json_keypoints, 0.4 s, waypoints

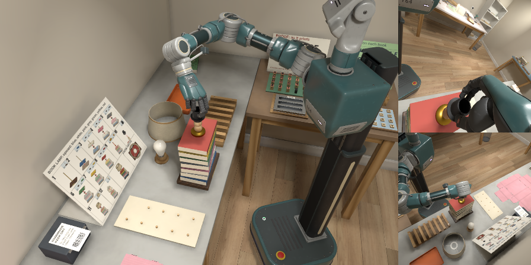R 496 -120 335, -1 0 -100, -30 95 0, 31, tips 14 23 124, 24 69 125, 6 70 125, -10 40 61, -21 40 55. Base. Camera 690 729 1054, -16 -70 -69, -97 24 -1
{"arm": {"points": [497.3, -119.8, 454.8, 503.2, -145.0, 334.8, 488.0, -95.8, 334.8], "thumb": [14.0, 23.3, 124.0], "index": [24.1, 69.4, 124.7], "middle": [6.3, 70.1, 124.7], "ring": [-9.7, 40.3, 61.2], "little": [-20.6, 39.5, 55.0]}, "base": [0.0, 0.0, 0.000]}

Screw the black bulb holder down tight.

{"arm": {"points": [496.4, -118.6, 454.6, 485.7, -134.4, 334.7, 503.5, -102.4, 334.5], "thumb": [16.9, 33.2, 122.1], "index": [23.6, 66.2, 124.1], "middle": [6.2, 65.7, 123.7], "ring": [-9.7, 40.7, 57.9], "little": [-20.9, 40.1, 52.4]}, "base": [0.1, 0.2, 0.000]}
